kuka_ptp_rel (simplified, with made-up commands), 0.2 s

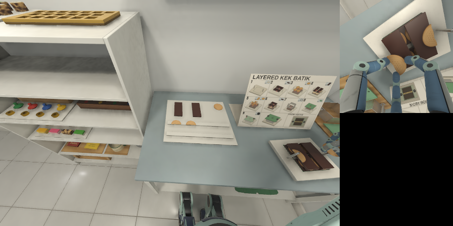R joints 57 31 76 11 68 -98, 311 -477 918, 1 1 -100, 80 60 1, 37, tips 0 -25 146, 26 14 147, -22 12 146. Torso joints 154. Base. Camera 59 215 1400, 64 5 -76, 8 -100 0

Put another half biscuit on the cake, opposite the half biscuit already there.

PTP_REL {A1 0.04, A2 1.15, A3 0.37, A4 0.15, A5 -1.38, A6 -1.33}
GRIP(22.3)
